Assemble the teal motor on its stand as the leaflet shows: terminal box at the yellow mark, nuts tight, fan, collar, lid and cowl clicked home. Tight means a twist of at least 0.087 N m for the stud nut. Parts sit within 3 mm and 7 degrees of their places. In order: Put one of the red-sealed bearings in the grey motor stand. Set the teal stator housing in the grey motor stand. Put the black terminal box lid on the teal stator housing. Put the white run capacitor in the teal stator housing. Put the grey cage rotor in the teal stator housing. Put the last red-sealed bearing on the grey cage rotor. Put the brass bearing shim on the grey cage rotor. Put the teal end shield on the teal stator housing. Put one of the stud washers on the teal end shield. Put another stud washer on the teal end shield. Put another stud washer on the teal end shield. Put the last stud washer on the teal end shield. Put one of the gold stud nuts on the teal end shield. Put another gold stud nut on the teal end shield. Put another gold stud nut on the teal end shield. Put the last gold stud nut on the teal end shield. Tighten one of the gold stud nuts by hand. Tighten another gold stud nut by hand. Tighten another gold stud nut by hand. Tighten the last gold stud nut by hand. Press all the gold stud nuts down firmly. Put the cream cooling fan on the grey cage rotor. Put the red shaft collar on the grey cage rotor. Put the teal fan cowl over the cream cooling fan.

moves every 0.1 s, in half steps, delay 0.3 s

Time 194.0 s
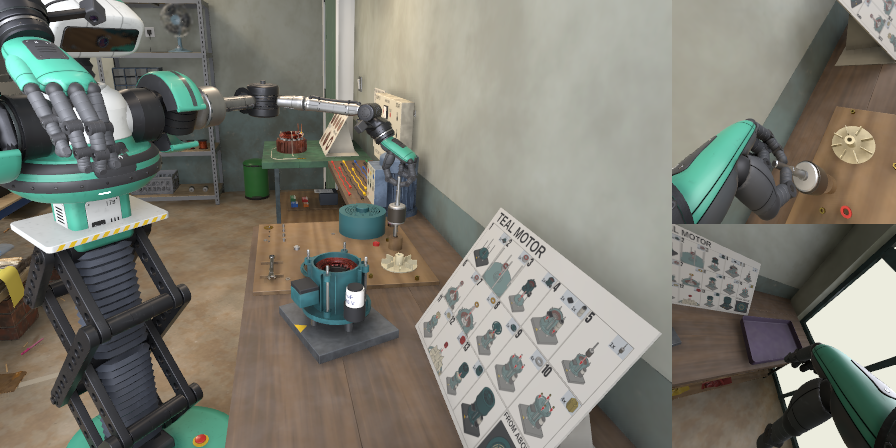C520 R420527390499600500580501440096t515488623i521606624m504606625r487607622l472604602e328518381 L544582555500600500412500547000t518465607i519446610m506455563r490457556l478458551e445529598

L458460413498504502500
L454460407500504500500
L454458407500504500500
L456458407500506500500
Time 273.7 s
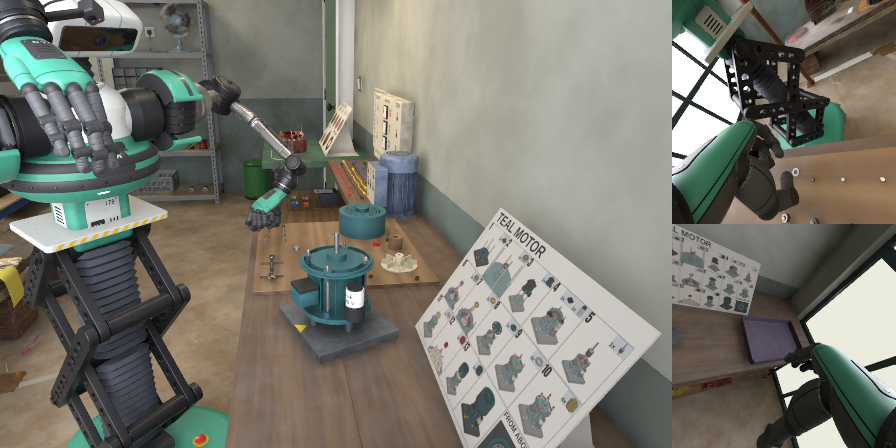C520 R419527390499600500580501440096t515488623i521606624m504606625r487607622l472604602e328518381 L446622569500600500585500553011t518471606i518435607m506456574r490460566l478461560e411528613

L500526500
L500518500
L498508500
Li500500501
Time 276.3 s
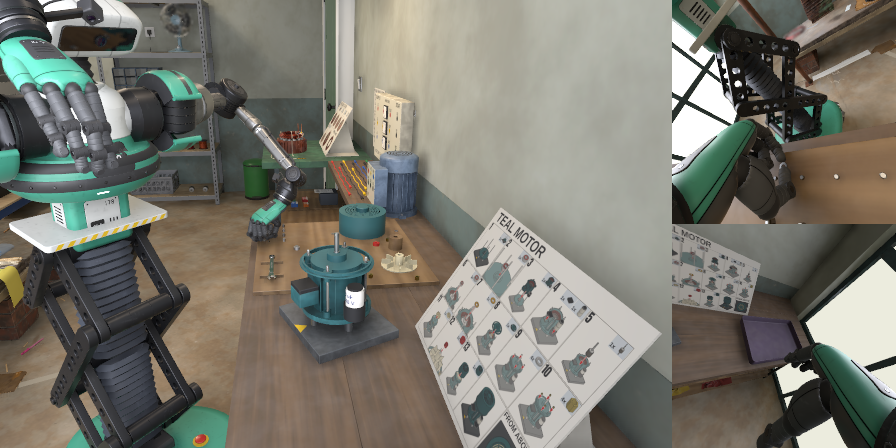C520 R419527390499600501580501440096t515488623i521606624m504606625r487607622l472604602e328518381 L446631569500600500585500552001t517465606i519443607m507456569r490460561l479461555e416530612

L500468500
L498462500m500499499r500499499l500499499
L498464500
L500478500t501497499i500504499r499498499
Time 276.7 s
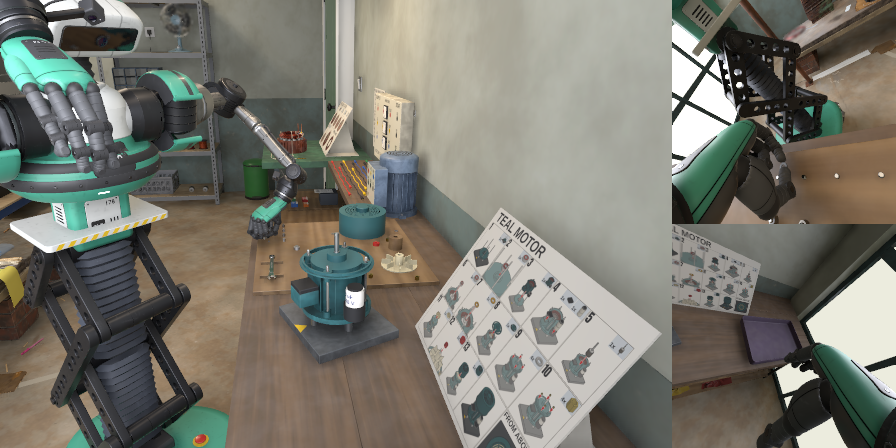C520 R420527390499600500580501440096t515488623i521606624m504606625r487607622l472604602e328518381 L446628569500600500585500552001t517465606i519443607m507456566r490460559l479460553e414529613

hold
hold
hold
L507494482500498500500t500495498
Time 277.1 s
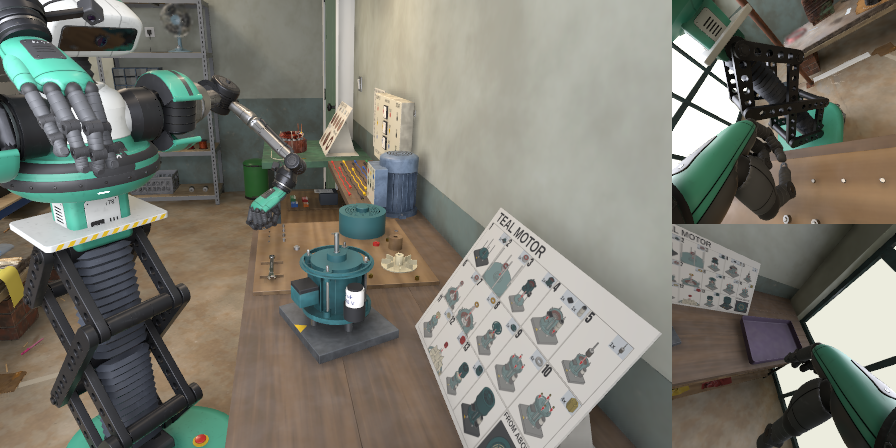C520 R419527390499600500580501440096t515488623i521606624m504606625r487607622l472604602e328518381 L446621569500600500585500552001t518465606i519443607m507455565r490459558l478459552e411527614

L514486463500494500500
L522480441500492500500e524516496
L529476424498490500500
L534472414498488500500
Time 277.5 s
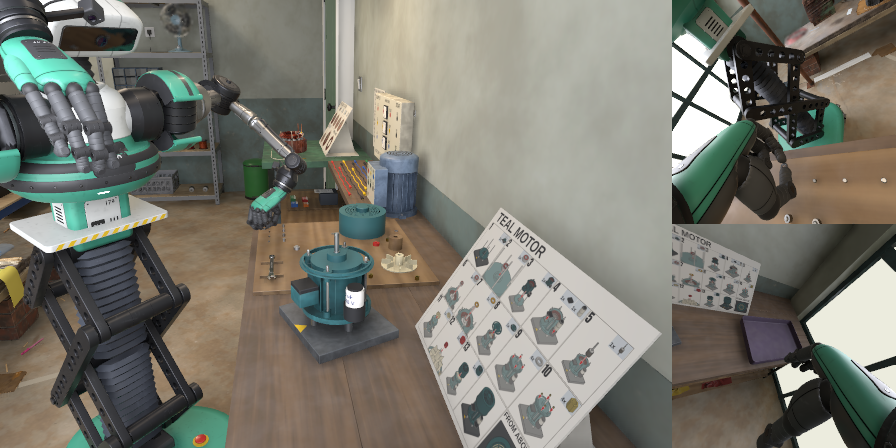C520 R419527390499600500580501440096t515488623i521606624m504606625r487607622l472604602e328518381 L447621568500600500585500553001t518465606i519443608m507455565r490458557l478459552e411528613

L534470410500486500500
L532472410500486500500
L534472410500486500500
L534470410498488500500
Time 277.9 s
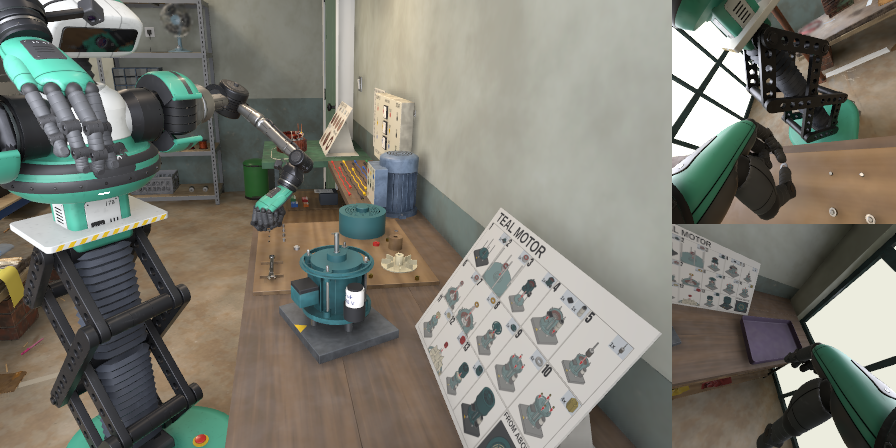C520 R419527390499600500580501440096t515488623i521606624m504606625r487607622l472604602e328518381 L453616552500600500581500559001t518465606i518443608m507455565r490458557l478459552e419531612

L534470410498488500500
L536472410500486500500
L536472410500486500500
L534472410498486498500
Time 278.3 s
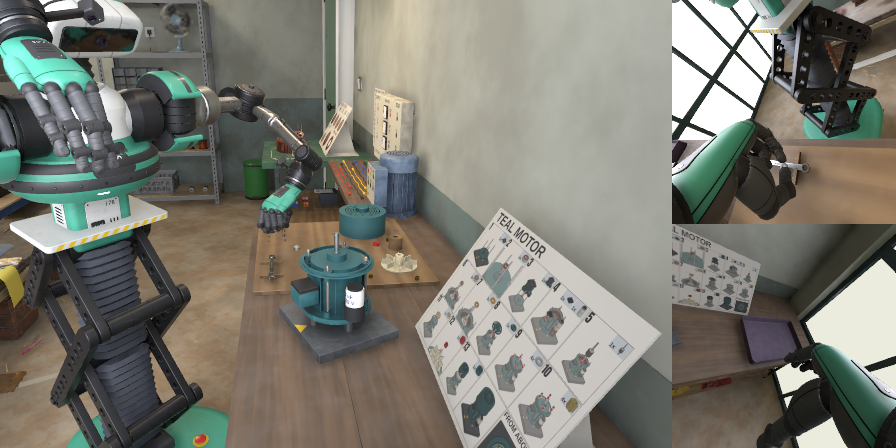C520 R419527390499600500580501440096t515488623i521606624m504606625r487607622l472604602e328518381 L460609532500600500575500567001t518465606i518443608m507455565r490458557l478459552e433532606

L534472410498486498500
L534472410500488498500
L536470410500488498500e554492441
L536472410498486500500
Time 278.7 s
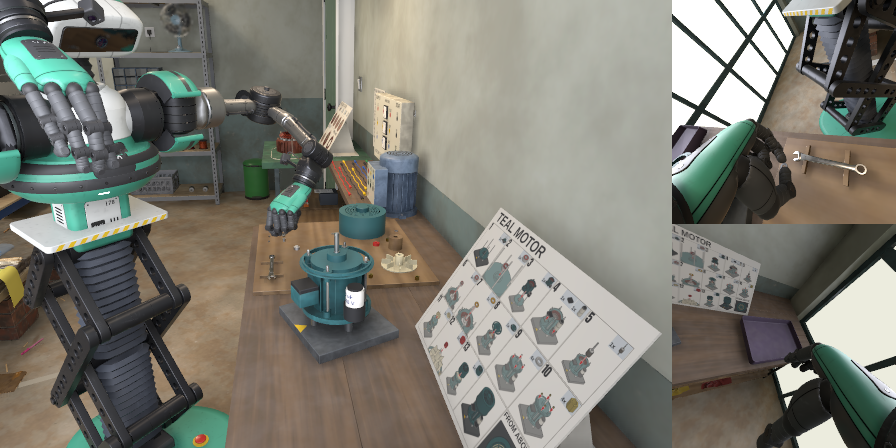C520 R419527390499600500580501440096t515488623i521606624m504606625r487607622l472604602e328518381 L468603512500600500567500574001t518465606i518443608m507455565r490458557l478459552e447533596

L536470410498486500500
L534472412500486498500
L534472412500486498500
L534472412498488498500e533488426
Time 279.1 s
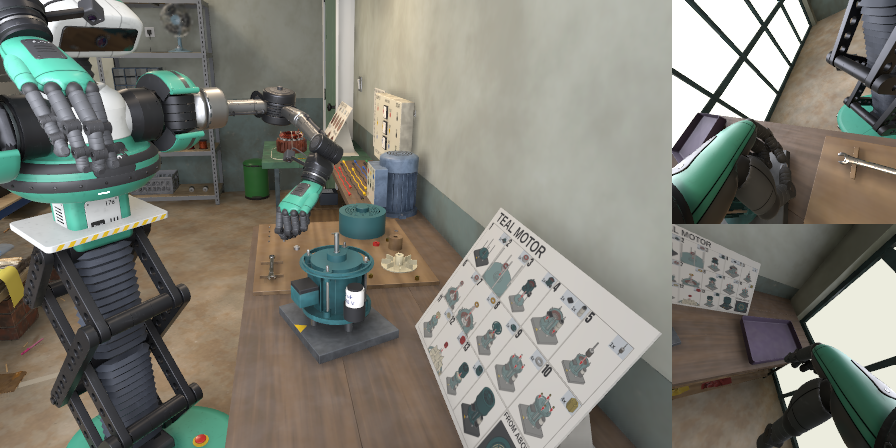C520 R419527390499600500580501440096t515488623i521606624m504606625r487607622l472604602e328518381 L476597492500600500560500580001t518465606i518443608m507455565r490458557l478459552e459532583

L531476418498488498500e527486430
L526480436500490498500
L517486457500494500500
L509492479498496500500
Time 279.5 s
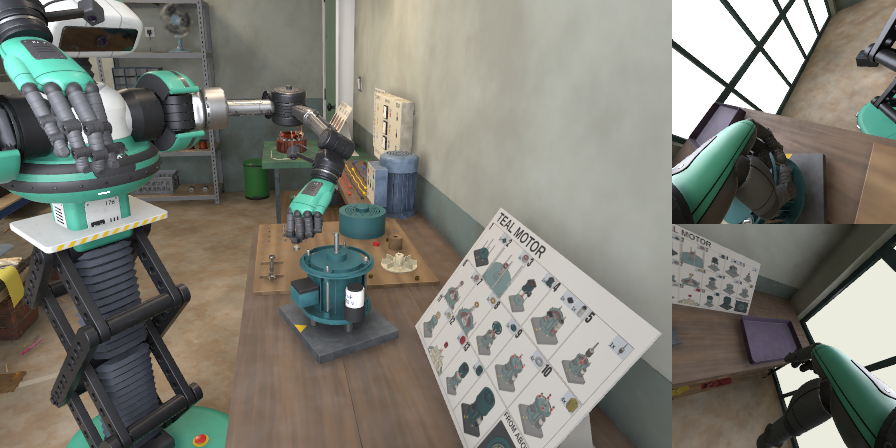C520 R419527390499600500580501440096t515488623i521606624m504606625r487607622l472604602e328518381 L483591472499600500551500586001t518465606i518443608m507455565r490458557l478459552e468530567

hold
Lt500496498i501505497
hold
L498500502
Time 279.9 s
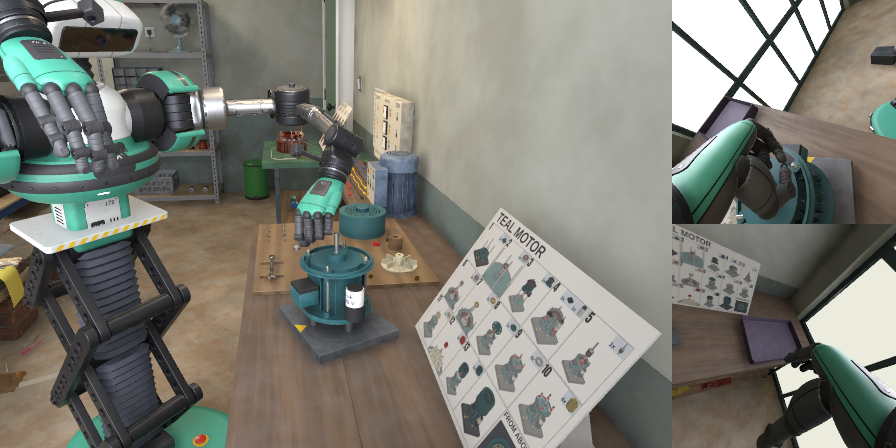C520 R419527390499600501580501440096t515488623i521606624m504606625r487607622l472604602e328518381 L487587461499600500547500588001t518465606i518443608m507455565r490458557l478459552e470529558

L490504501498500498500
L484508501496500498500
L488516501
L496524502
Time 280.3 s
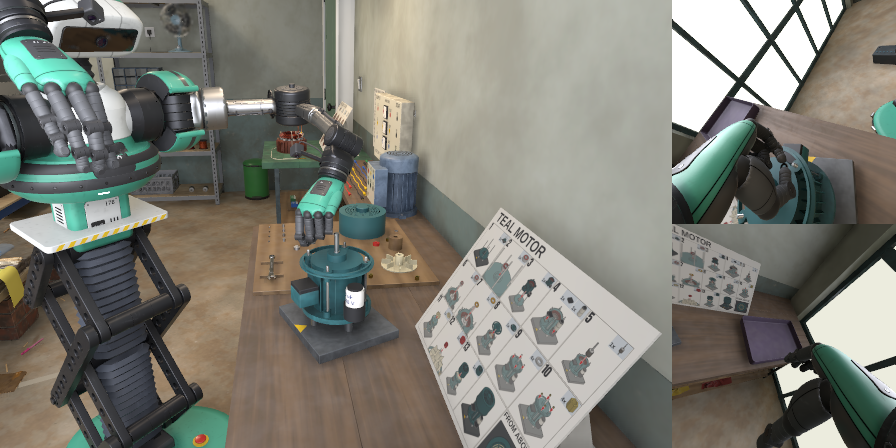C520 R419527390499600500580501440096t515488623i521606624m504606625r487607622l472604602e328518381 L487587461500600500546501589001t517465606i519444608m507455565r490458557l478459552e470529558

L500528500
L502526500
L500516500
hold
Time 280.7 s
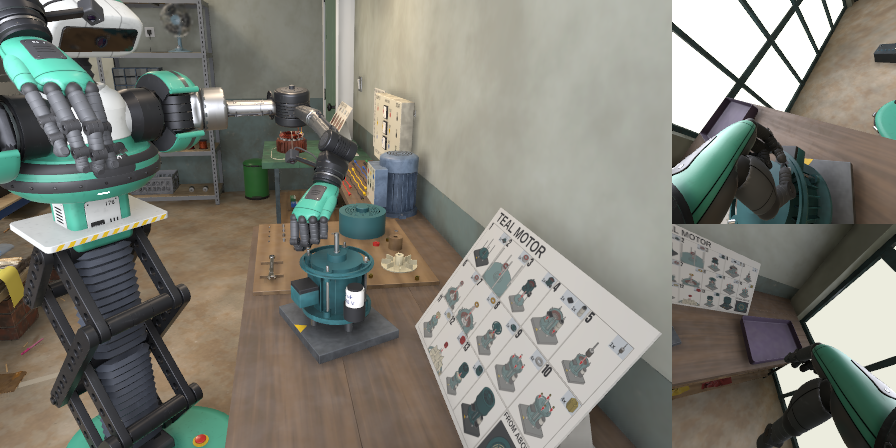C520 R419527390499600500580501440096t515488623i521606624m504606625r487607622l472604602e328518381 L485591462501600498546501589001t517465606i519444608m507455565r490458557l478459552e470531559

L500504502
hold
Lt500497499i500503499
Lt500499500i500501500
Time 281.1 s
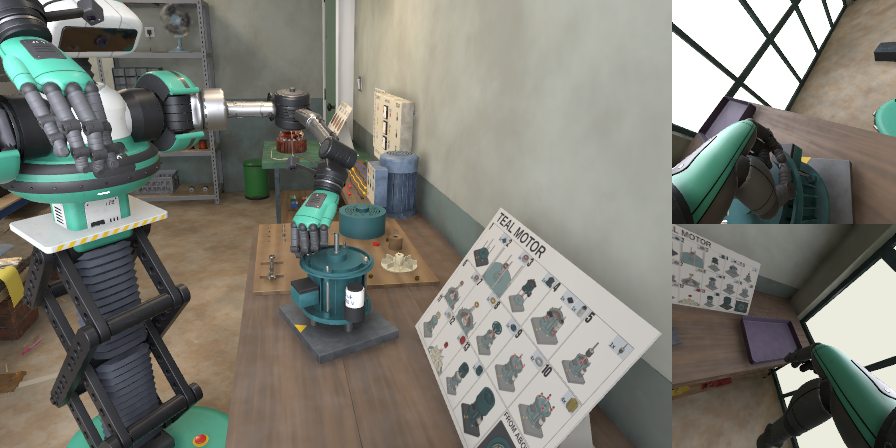C520 R419527390499600500580501440096t515488623i521606624m504606625r487607622l472604602e328518381 L485594461501600498546502589000t517465606i519444607m507455565r490458557l478459552e470532559

Lt500501500i500499500
Lt500502500
Lt500503500i500498500
Lt500504501i499497500
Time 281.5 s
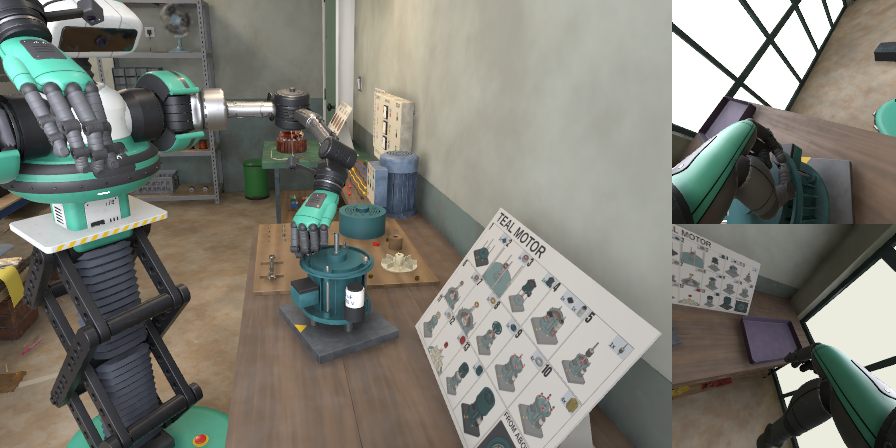C520 R419527390499600500580501440096t515488623i521606624m504606625r487607622l472604602e328518381 L485594461501600498546502589000t517465606i519444607m507455565r490458557l478459552e470532559

Lt500507502i499492501m500500501r500501501l500500501
Lt500507502i498490501m500501505r500500502l500500503
Lt500507502i498490502m500500506r501503504
Lm500500506r500501506l501502505
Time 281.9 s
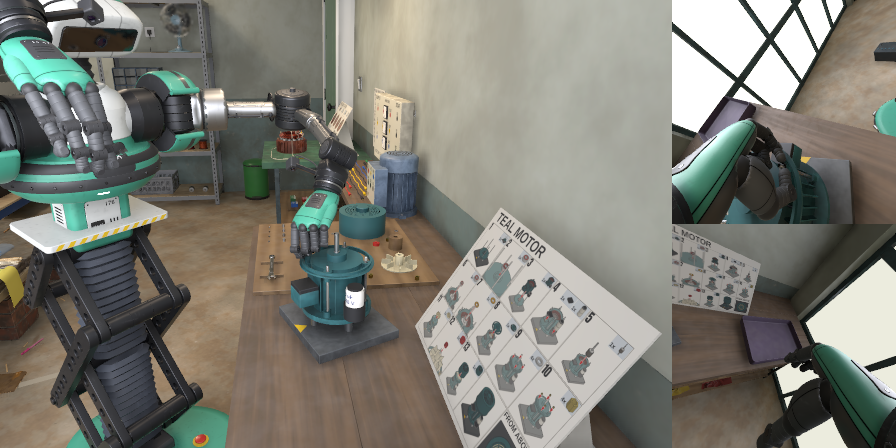C520 R419527390499600501580501440096t515488623i521606624m504606625r487607622l472604602e328518381 L485594461501600498546502589004t517468605i519442606m507455565r490458557l478459552e470532559

L500500500t501502501i500498501m500500506r500501507l501502505
L500486500t500499500i500502500m500501503r500500504
L498470502t501496499i501505499m500501498r500499499l500500499
L485466513500490498500r500500497l501500497e492480526
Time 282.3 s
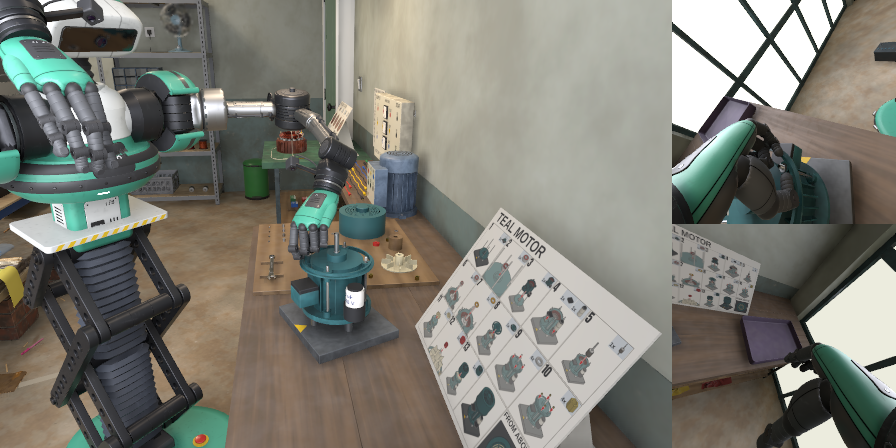C520 R419527390499600500580501440096t515488623i521606624m504606625r487607622l472604602e328518381 L485594461501600498546501589014t517473606i517433607m507456571r490460562l478460557e470532559

L468474524500480498500t500496499r500500497e485480547
L454488535500472500500t500501501i500498501m500500503r500500502l500500502e478488563
L449502543500466502500i499498501r500500502l500500502e474496564
L461506546500464502500
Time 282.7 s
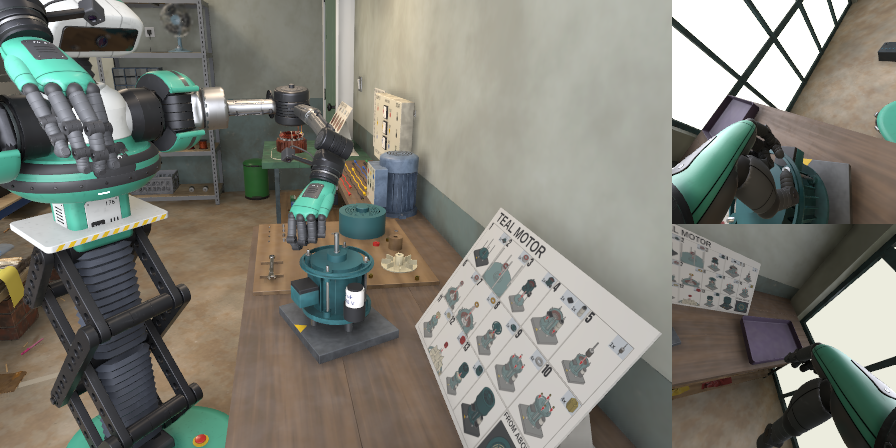C520 R420527390499600501580501440096t515488623i521606624m504606625r487607622l472604602e328518381 L483589463502600498542501591009t518470606i518437607m507457571r490459563l479461557e469530562

L477508547500464502500r500500502l500500501
L493508550500464500500
L507506553500464500500
L522506556500464502500
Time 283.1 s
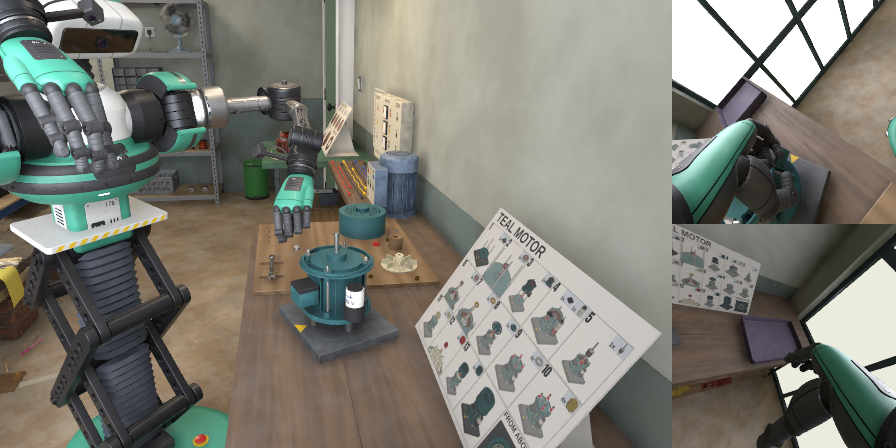C520 R419527390499600501580501440096t515488623i521606624m504606625r487607622l472604602e328518381 L474589472502600498517501598011t518471607i518435608m507457574r490460565l479461558e464528576

L532508558500464502500
L538510559502464500500
L540508559502466500500
L540508559500464500500
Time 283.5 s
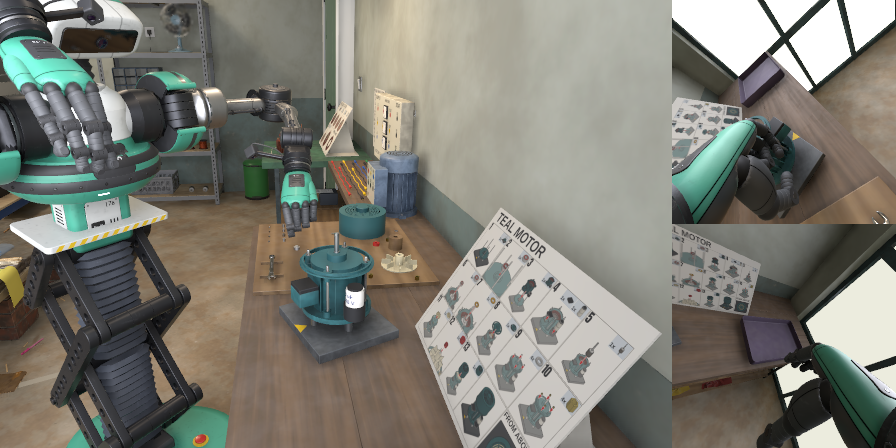C520 R419527390499600501580501440096t515488623i521606624m504606625r487607622l472604602e328518381 L477591484502600498489502599011t518471607i518435608m507457574r490460566l478461559e455531588

L540508559500464500500
L542506557502464500500
L542508557502464500500
L542508559500464500500
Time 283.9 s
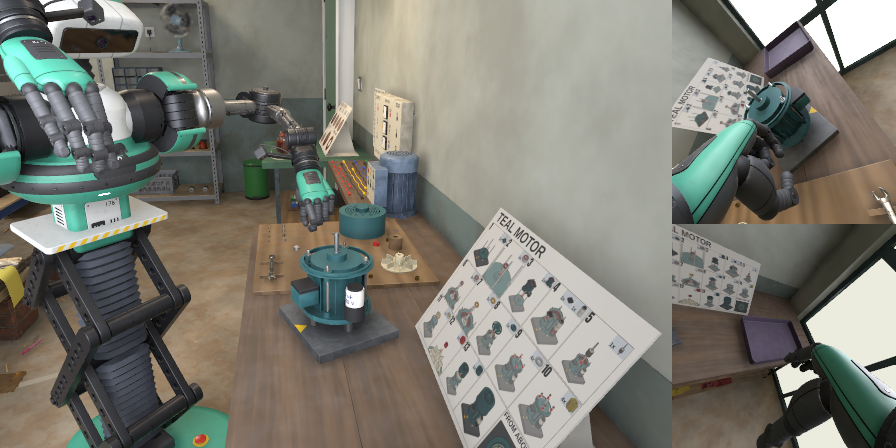C520 R419527390499600501580501440096t515488623i521606624m504606625r487607622l472604602e328518381 L486593498502600499463502593011t518471607i518435608m507457574r490460566l478461559e446534597

L542508559500464500500
L540508559502464500500
L540508559502464500500
Re500498500 L542506559500464500500e479508511
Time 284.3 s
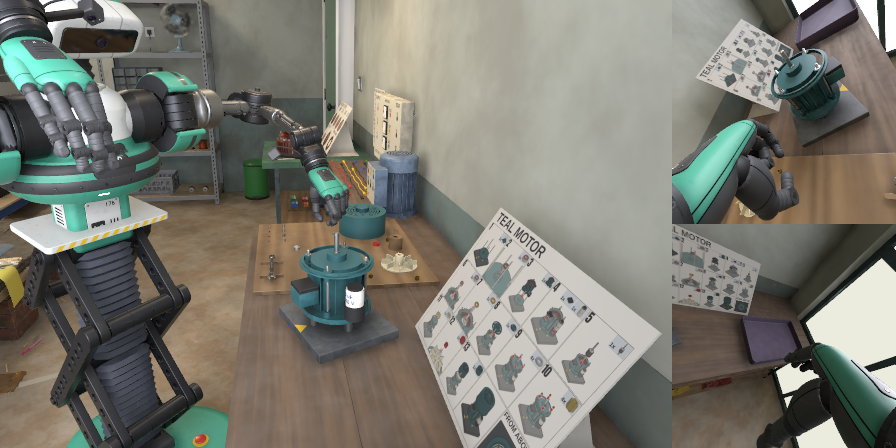C520 R419527390499600501580501440096t515488623i521606624m504606625r487607622l472604602e328518381 L495594511501600499439502579011t518471607i518435608m507457574r490460566l478461559e439535603

L542508559500464500500e484508507
L542508559500464500500e488504505
L540508561502464500500e490502505
L540508559502464500500e494502504
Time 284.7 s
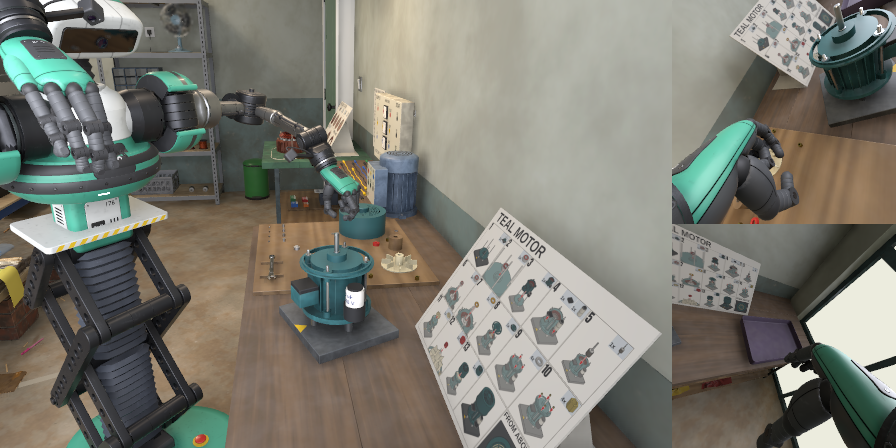C520 R419527390499600501580501440096t515488623i521606624m504606625r487607622l472604602e328518381 L504596524501600499419501559011t518471607i518435608m507457574r490460566l478461559e434536606

L542508557500464500500e498500502
L542508559500464500500e498504500
L542508559502464500500
L542508559502464500500
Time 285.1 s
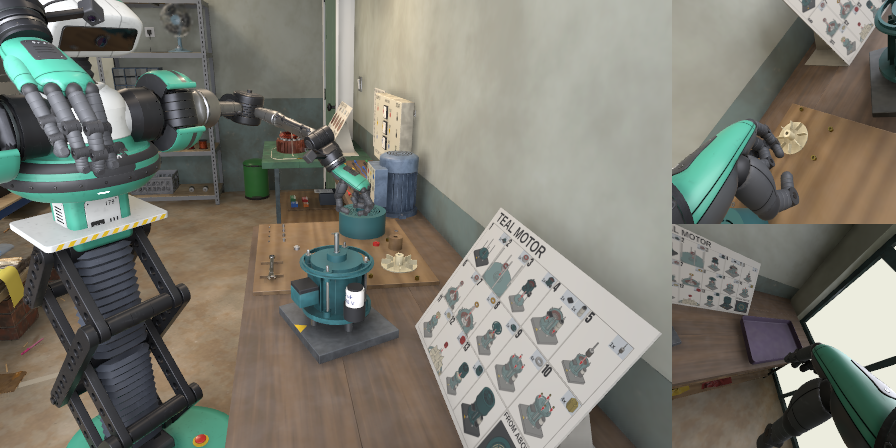C520 R419527390499600501580501440096t515488623i521606624m504606625r487607622l472604602e328518381 L513598537501600500406501535011t518471607i518435608m507457574r490460566l478461559e432536607

L540508561502464500500
L540506559500464498500
L542508559500464498500
L542508559500464500500
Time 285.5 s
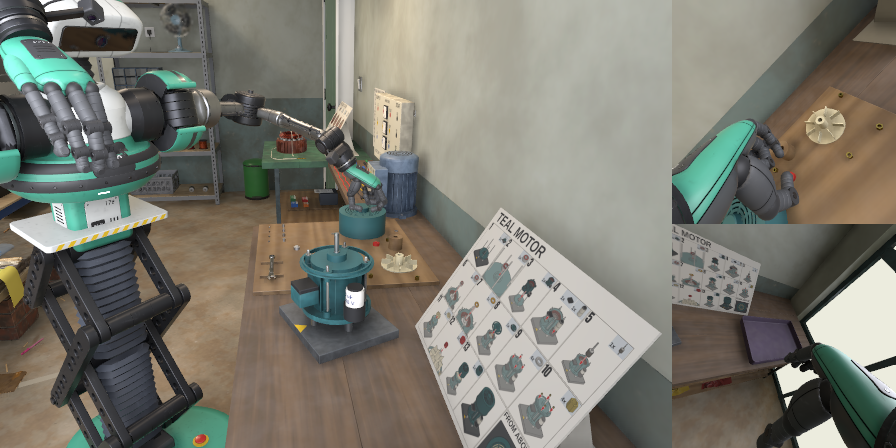C520 R419527390499600500580501440096t515488623i521606624m504606625r487607622l472604602e328518381 L522600550500600500400500508011t518471607i518435608m507457574r490460566l478461559e432536606

L542508559502464500500
L542508561502464500500
L542508561500464500500
L540508559500464500500
